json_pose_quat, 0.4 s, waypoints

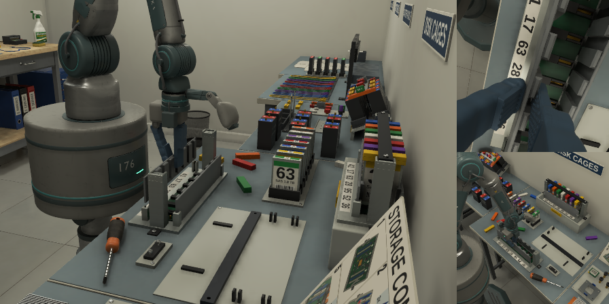R 362 -35 945, 0 0 -100, 96 27 0, 10. Base. Camera 1017 -831 1343, -50 79 -34, 84 54 2
{"arm": {"position": [0.362, -0.035, 0.945], "rotation": [0.001, 0.605, 0.796, 0.000], "gripper": 0.010}, "base": [0.000, 0.000, 0.000]}

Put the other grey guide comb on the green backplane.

{"arm": {"position": [0.362, -0.035, 0.940], "rotation": [-0.009, 0.605, 0.796, 0.007], "gripper": 0.000}}
